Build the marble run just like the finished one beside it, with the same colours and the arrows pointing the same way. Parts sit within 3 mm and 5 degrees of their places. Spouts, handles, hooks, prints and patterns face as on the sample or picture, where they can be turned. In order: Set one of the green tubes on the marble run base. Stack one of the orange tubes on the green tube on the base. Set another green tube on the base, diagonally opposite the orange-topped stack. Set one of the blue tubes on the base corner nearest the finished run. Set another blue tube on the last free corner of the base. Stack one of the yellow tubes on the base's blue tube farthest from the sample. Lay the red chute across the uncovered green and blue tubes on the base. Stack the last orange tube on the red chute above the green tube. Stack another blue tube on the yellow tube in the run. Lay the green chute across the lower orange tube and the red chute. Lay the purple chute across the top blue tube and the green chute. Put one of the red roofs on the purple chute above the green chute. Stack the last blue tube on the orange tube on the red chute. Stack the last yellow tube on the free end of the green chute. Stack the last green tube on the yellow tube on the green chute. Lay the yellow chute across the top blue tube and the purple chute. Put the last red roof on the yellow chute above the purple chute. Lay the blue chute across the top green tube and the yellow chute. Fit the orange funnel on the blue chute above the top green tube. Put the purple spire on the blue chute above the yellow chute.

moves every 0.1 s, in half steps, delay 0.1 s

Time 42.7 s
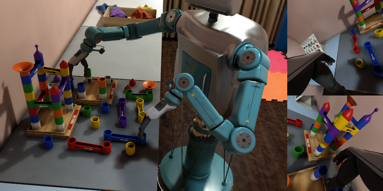C534 R429695573501600499414500449057t515510624i521583625m504582625e495661641 L522687465500600500586500552096t515512623i521394624m504394625e595678444

R483494522500538500500
R483496520500536500500
R483498520500536500500
R483500520502538501500
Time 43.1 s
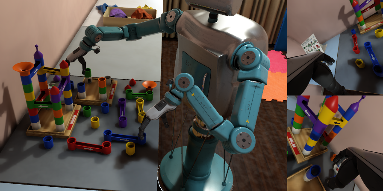C534 R425694578501600498403500474057t515510624i521583625m504582625e495661640 L522687465500600500586500552096t515512623i521394624m504394625e595678444

R483502520502538501500
R482504517501536498500
R484506515501536498500
R485508514502536501500
